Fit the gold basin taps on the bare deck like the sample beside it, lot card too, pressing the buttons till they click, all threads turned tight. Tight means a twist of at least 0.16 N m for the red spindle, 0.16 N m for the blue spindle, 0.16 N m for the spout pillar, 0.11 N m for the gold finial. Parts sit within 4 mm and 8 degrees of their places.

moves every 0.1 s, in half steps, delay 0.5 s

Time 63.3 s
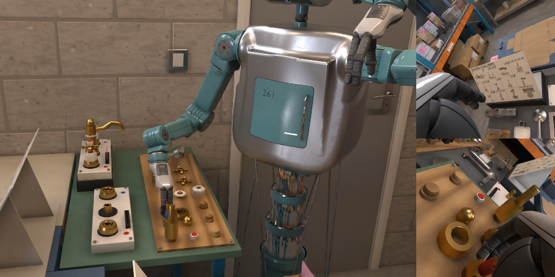C520 R473666554500600500521500402027t515525625i521567625m504566626e496617640 L580540467500600500561500579096t515512623i521394624m504394625e650539482

Rt501521494
Ri499488496
Ri499488497
hold
R500496500
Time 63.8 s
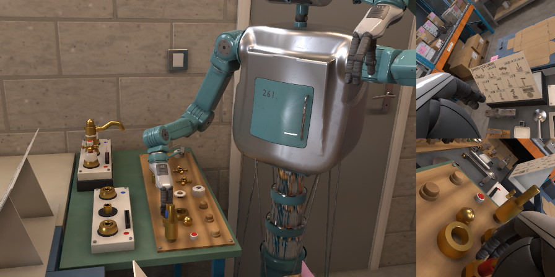C520 R473666554500600500521500402024t516526624i521565625m504565625e496617640 L580540467500600500561500579096t515512623i521394624m504394625e650539482

R500476500
R495454494
R470452471500502500500
R441462443500506500500
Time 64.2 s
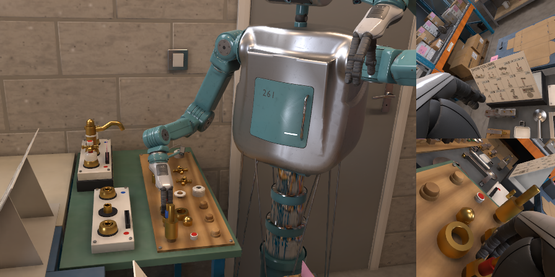C520 R473666554500600500521500402023t515527624i521565625m504565625e496617640 L580540467500600500561500579096t515512623i521394624m504394625e650539482

R423474426502508499500
R421478423500508500500e459484406
R421478423500510500500
R422478422500510500500
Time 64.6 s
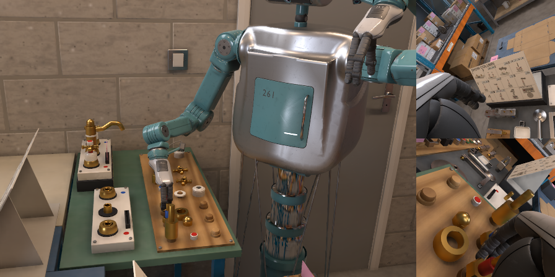C520 R472661553500600500521500402023t515527624i521565625m504565625e495617640 L580540467500600500561500579096t515512623i521394624m504394625e650539482

R422478422498508501500
R426480426500508503500
R442484442500508503500
R458488460
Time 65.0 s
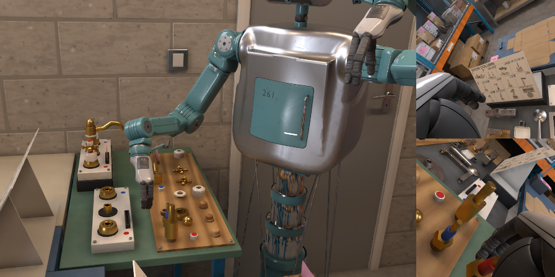C520 R458655539501600500516500401023t515527624i521565625m504565625e486614624 L579540467500600500561500579096t515512623i521394624m504394625e650539482

R477494480498502501500
R492496494
hold
hold
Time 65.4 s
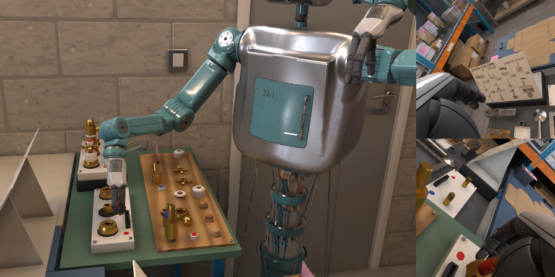C520 R441650523501600500510500400023t515527624i521565625m504565625e477605604 L579540467500600500561500579096t515512623i521394624m504394625e650539482

R500516500
R500528500500502500500
R500528500
R500522500
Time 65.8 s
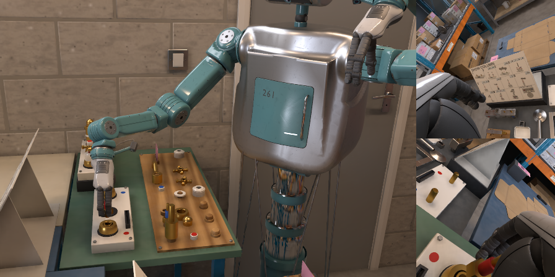C520 R436649517500600500508500400023t515527624i521565625m504565625e475600597 L579540467500600500561500579096t515512623i521394624m504394625e650539482

R500518500
R500516500
hold
hold
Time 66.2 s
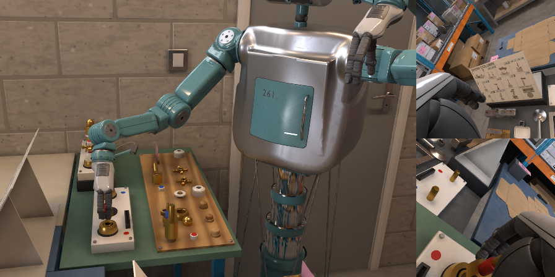C520 R436652517500600500507500400023t515527624i521565625m504565625e475600597 L580540467500600500561500579096t515512623i521394624m504394625e650539482

hold
R500502500500502500500t502523493i500486495m500491497
R501502502500510500500t503527491i499483494m500490497
R501502502500536500500t503528490
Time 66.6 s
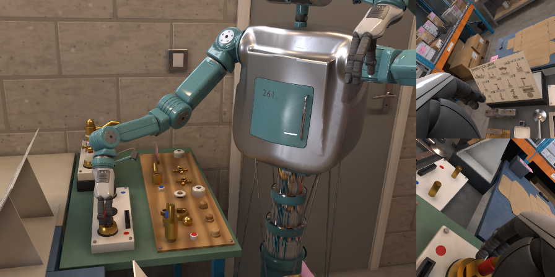C520 R435656518500600500507500400023t515527624i521564625m504565625e476600596 L580540467500600500561500579096t515512623i521394624m504394625e650539482

R500502500500562500500m500490496
R500502500502584499500t504528490
R502502499502598499500e564540492
R500502500501606502500
R500502500501608502500e557512456
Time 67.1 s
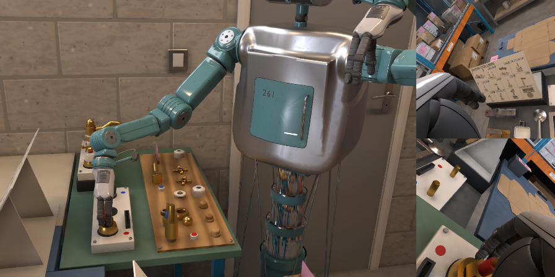C520 R435656517500600500504500400023t514527624i521564625m504565625e476601596 L580540467500600500561500579096t515512623i521394624m504394625e650539482

R502502499500606500500e523490456
R502502499500604500500e494472453
R500500500501594502500e489462444
R500500500501578502500
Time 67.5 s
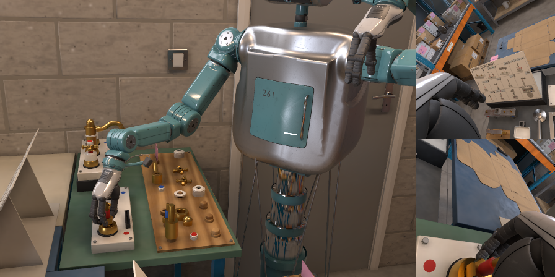C520 R435656517501600500449500414023t514527624i520564625m503565625e486609599 L579540467500600500561500579096t515512623i521394624m504394625e650539482

R500500500501546502500
hold
hold
R502500499
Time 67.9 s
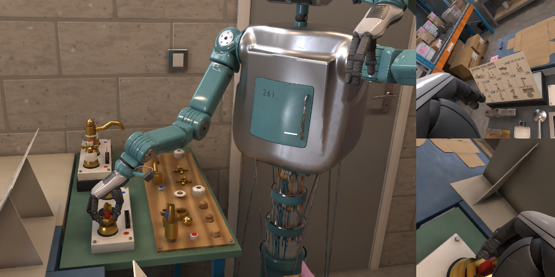C520 R435656517500600499404500474023t514527624i520564625m503565625e492608590 L579540468500600500561500579096t515512623i521394624m504394625e650539482

Rt503521493i500487495m501492497
Rt501507498i500495498m500497499
R500500500500498497500t500499500i500501500m500501500
R500500500500496497500t500499500m500501500
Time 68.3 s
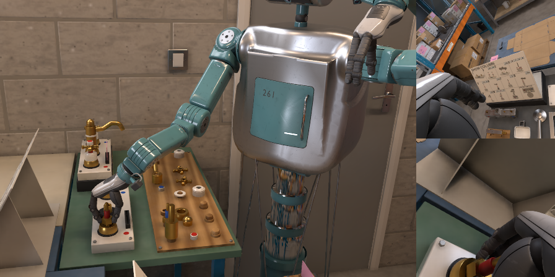C520 R435656517499600500401499510023t514527624i520564625m503565625e492603581 L580540467500600500561500579096t515512623i521394624m504394625e650539482

R500500497500496500500t500498500i500501500m500502500
R500500484500494500500t500498500i500502500m500502500
R499500472500492500500t500496500i500504500m500505500
R507500471500492500500t501498500m500504500
R513500481500492500500m501502500
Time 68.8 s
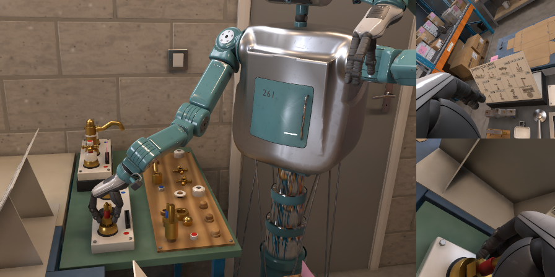C520 R435656517500600500400500509026t514525624i521566625m503566626e492603581 L579540467500600500561500579096t515512623i521394624m504394625e650539482

R518500511500492500500
R517500541500492500500
R504502560500492500500e496548572
R490502559500492500500m499493498e476530570
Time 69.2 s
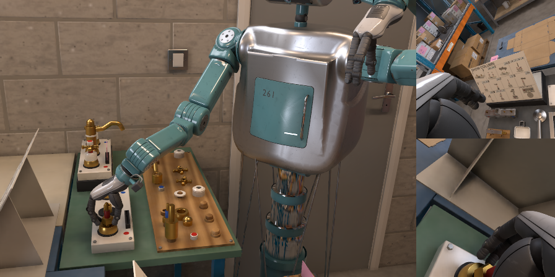C520 R435656513500600500400500504032t514523624i521569625m503570626e491601579 L580540467500600500561500579096t515512623i521394624m504394625e650539482

R480504538502492499500i500495499e472510545
R471502509502492499500i500495499m500499499
R475500477500492500500i500499500m500501500
R485500452500490500500
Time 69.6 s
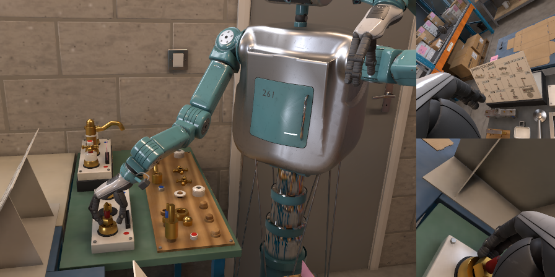C520 R437656517499600500400499498038t515522624i521574626m505576627e493605583 L579540467500600500561500579096t515512623i521394624m504394625e650539482

R504500444500490500500
R517498443498492501500t505505500
R525500465498492501500t505508500
R530500495500492500500t502504500
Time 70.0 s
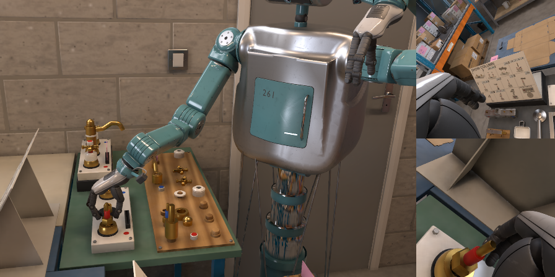C520 R433656522500600500400500492033t515522624i521570625m504570625e488608592 L580540468500600500561500579096t515512623i521394624m504394625e650539482

R522500529500492500500t500501500
R509500550500492500500e489532564
R491502560500492500500e472522572
R480504554502492499500m500494499
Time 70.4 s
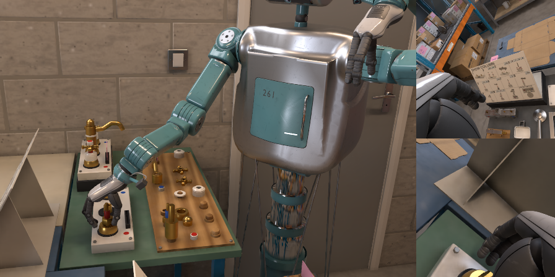C520 R435656511500600500401500485035t515521624i521571625m504571625e488602583 L580540467500600500561500579096t515512623i521394624m504394625e650539482

R473504533502492499500
R470500502499492498500i500496499m500499500
R480500470499492498500i500499500
R494500450500490500500
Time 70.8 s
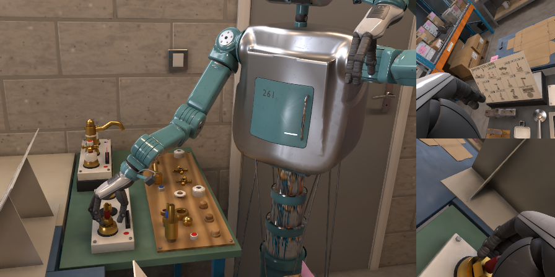C520 R437656517499600500402499479036t515523624i521574626m504575626e488607590 L579540467500600500561500579096t515512623i521394624m504394625e650539482

R516500444500490500500
R528498447500492500500t506505500
R532500470500492500500t506508500
R530500501500492500500t502504500
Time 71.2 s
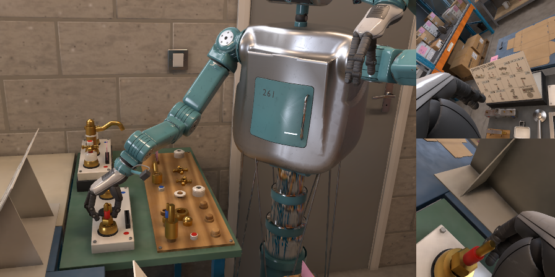C520 R432656522500600500404500473032t515523624i521570625m504570625e484608598 L580540468500600500561500579096t515512623i521394624m504394625e650539482

R517500533498492501500t500501500
R499500551498492501500t499499500
R480504557502492499500
R469504550502492499500m500494499
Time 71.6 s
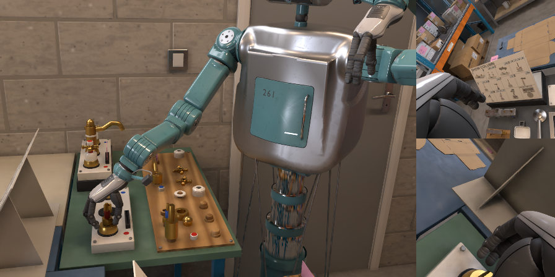C520 R436656511500600500406500466034t515522624i521571625m504571625e485603589 L580540467500600500561500579096t515512623i521394624m504394625e650539482

R467504529502492499500
R472502498500492500500i500496499m500499500
R485500468500492500500i500499500
R504500449500492500500m500501500
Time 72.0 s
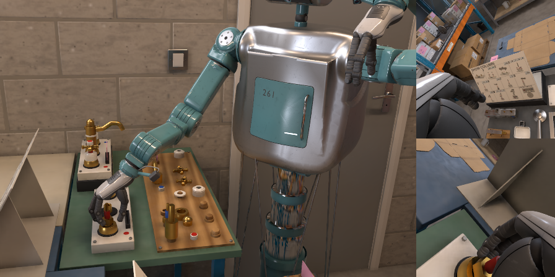C520 R438656518499600499408499460036t515523624i521573626m504575626e485608596 L579540467500600500561500579096t515512623i521394624m504394625e650539482

R524498448500492500500
R539498453498490501500t506505500
R537498476498492501500t506508500
R529500507500492500500
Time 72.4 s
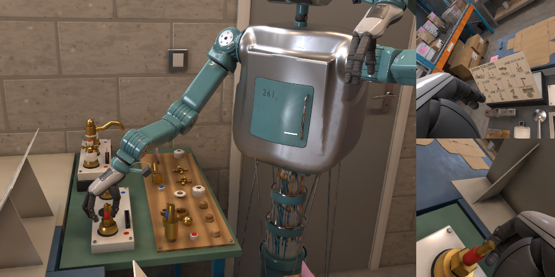C520 R431657521500600500411500454032t515523624i521570625m504570625e482607601 L580540468500600500561500579096t515512623i521394624m504394625e650539482

R511500535500492500500t500501500
R490502550500492500500
R469504550502492499500
R460504542502492499500m499494499
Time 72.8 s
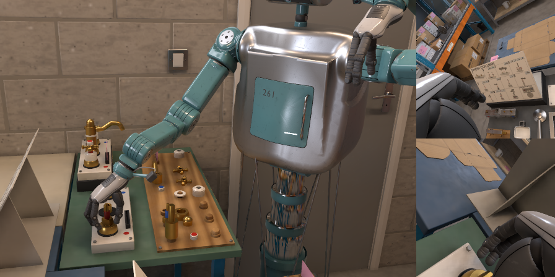C520 R437657512499600500414500448035t515521625i521570626m504571625e483605594 L580540467500600500561500579096t515512623i521394624m504394625e650539482

R461502523502492499500m500496499
R471500493500492500500i499496499m500499500
R491500465500492500500
R515502453500492500500
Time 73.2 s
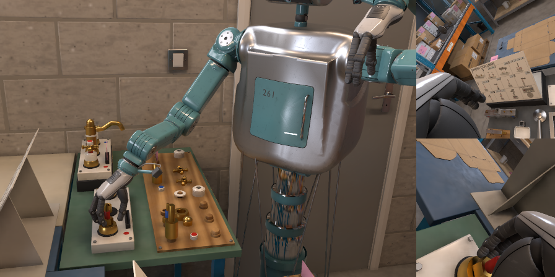C520 R438656518499600499418499443036t516524625i522573626m504576626e483608601 L580540467500600500561500579096t515512623i521394624m504394625e650539482

R535500454500490500500i500501500
R546498461497490500500
R541500483498492501500t506507499
R529502512500492500500
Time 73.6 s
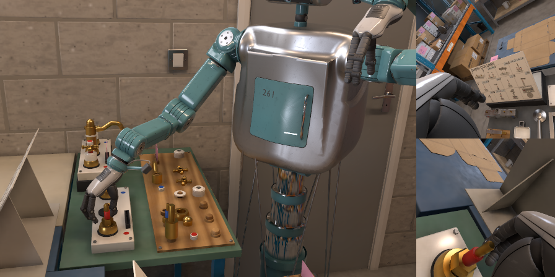C520 R431657521500600500421500438032t515523625i521570625m504570625e479606604 L579540468500600500561500579096t515512623i521394624m504394625e650539482

R503500537500492500500t500501500
R479500547500492500500t499499500
R461502544502492499500
R453502535502492499500m499494498
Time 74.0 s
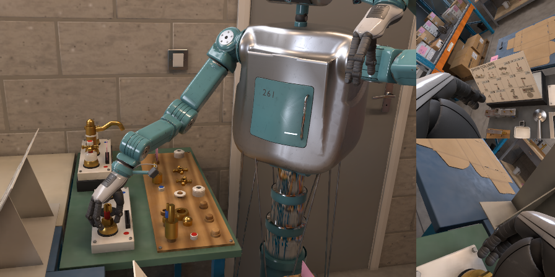C520 R438657512500600500426500433034t514521625i521571625m504571626e481605597 L580540467500600500561500579096t515512623i521394624m504394625e650539482

R456502514502492499500i500496500
R471502488500492500500i500495500m500499500
R499500464500492500500i500498500
R525500455500492500500
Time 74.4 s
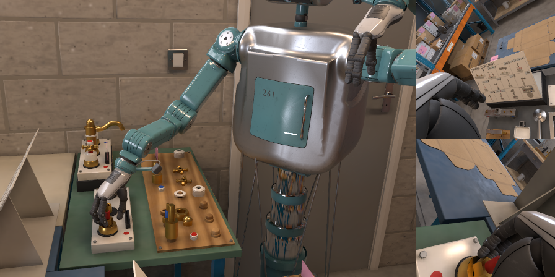C520 R437657519499600499430499428036t515523624i521573626m504575627e480608604 L580540467500600500561500579096t515512623i521394624m504394625e650539482

R543498461500492500500i500501500
R553498470498492501500t505505500i500501500
R543500492498492501500t506508500
R526502518500492500500t502504500
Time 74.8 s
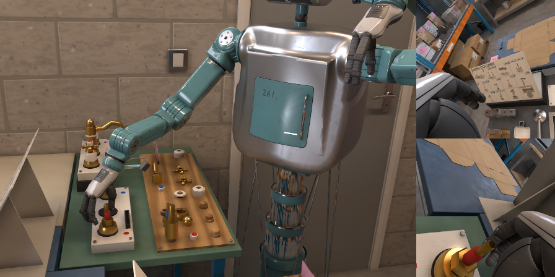C520 R430657520500600500435500424033t515523624i521570626m504570625e476605605 L579540468500600500561500579096t515512623i521394624m504394625e650539482

R497500537499492498500t500501500
R473500542499490498500t499499500m500501500
R452502536502492499500m500499499
R448504526503492500500m500494498
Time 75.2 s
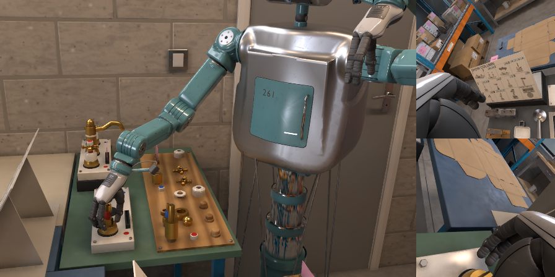C520 R439657513499600500440500420034t515521624i521571626m504570626e479605600 L580540467500600500561500579096t515512623i521394624m504394625e650539482

R470502505501492502500
R498500486500492500500i499495499m500499500
R517500477500492500500i500498500
R520500483500492500500
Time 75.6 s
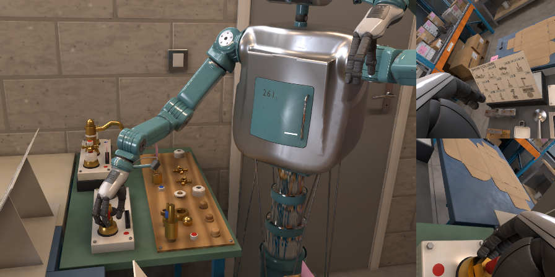C520 R437657519500600499446499416036t515523624i521573626m504575627e477606607 L580540467500600500561500579096t515512623i521394624m504394625e650539482

R513500491i500501500
hold
hold
hold
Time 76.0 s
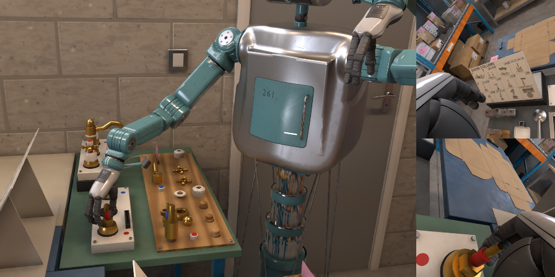C520 R433657519500600500451500413032t515523624i521570625m504570625e474603606 L579540468500600500561500579096t515512623i521394624m504394625e650539482

Rt500505500i500495500m500495500
R500500500500502500500
R500500500500504500500t500505500m500495500
R500500500500506500500t500499500i500495500m499500500
R500500500500514500500i500495500
R499500498500524500500t500507498i500497499m500497499
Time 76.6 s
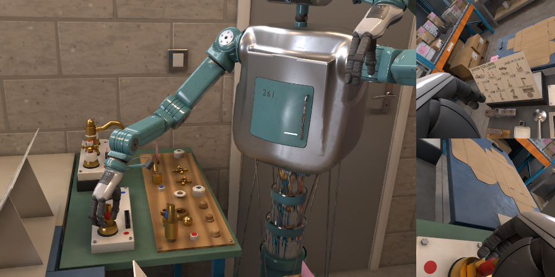C520 R436657517500600500453500412033t515523624i521571625m504570625e475604605 L580540467500600500561500579096t515512623i521394624m504394625e650539482

R500500500500534500500t502519495i500492497m501493498
R498500501500542500500t503529491i499486495m501490497
R499498498500550500500t504530489i499484494m501490496
R499498498501560502500i499483494
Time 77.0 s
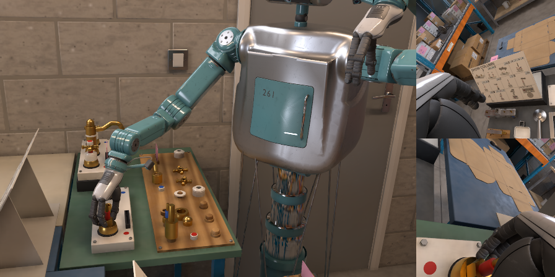C520 R435657517500600500451500413027t515525625i521566625m504567626e476604605 L580540467500600500561500579096t515512623i521394624m504394625e650539482

R499498498501570502500e529502454
R496498498500576500500t507528490m500490496
R496498498500570500500t509528490
R496496501501560502500
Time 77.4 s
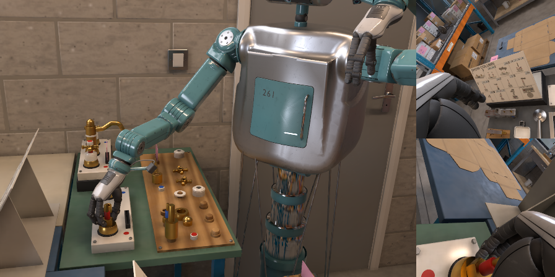C520 R435657517500600500432500427023t514527624i521565625m504566625e479606603 L580540467500600500561500579096t515512623i521394624m504394625e650539482

R496496501501546502500t513529490
R497496500500532500500
R498496501500518500500t516529489
hold
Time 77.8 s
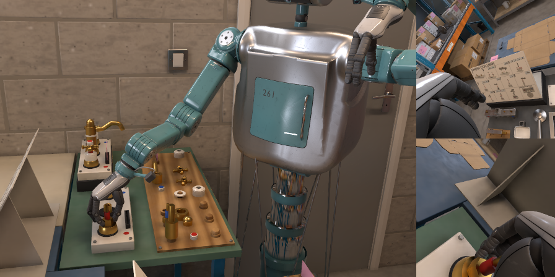C520 R435657517501600500406500467022t509528624i522563625m504566625e486607594 L580540467500600500561500579096t515512623i521394624m504394625e650539482

hold
Rt514522493i498488496m500493497
R497498500500500500500t505508499i499496499m500498499
R497496500500498500500t500499500i500501500m500501500
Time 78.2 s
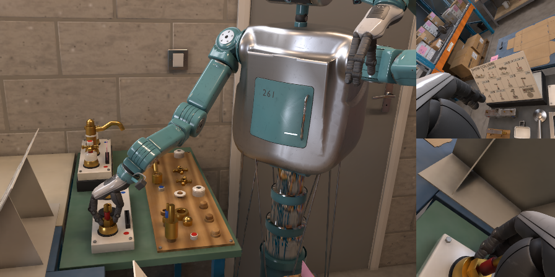C520 R435657517500600500400500501021t508528624i523563625m504565625e489604585 L580540467500600500561500579096t515512623i521394624m504394625e650539482

R498496501500498500500t500499500m500502500
R500498500500498500500t500499500i500502500m500503500
R500496500500498500500t501499500i500502500m500503500
R500476500500502500500t502495500i500506500m500506500
R500452500500506500500t506492500i499509500m500507500
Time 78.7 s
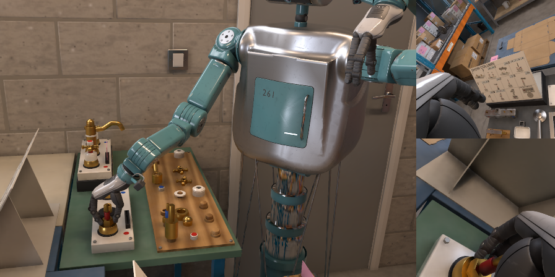C520 R435657517500600500400500503022t507527624i523563625m504565625e489603584 L580540467500600500561500579096t515512623i521394624m504394625e650539482

R500428500t506494500
R504416502t505497500
R518424508502492499500t503500500i499502500
R537446516502480499500e493518532
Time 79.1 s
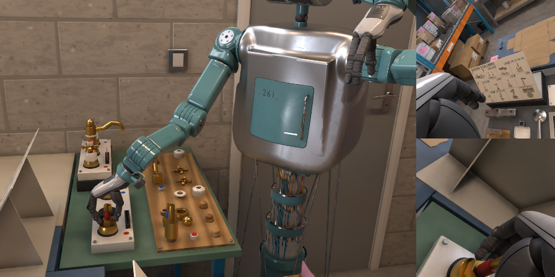C520 R435656517500600500400500501028t507524624i523566625m504569625e489604585 L580540467500600500561500579096t515512623i521394624m504394625e650539482

R563484530500466500500e496538566
R588520541500452500500e507550591
R600536546502446499500e516550599
R603538546502446499500e518542598
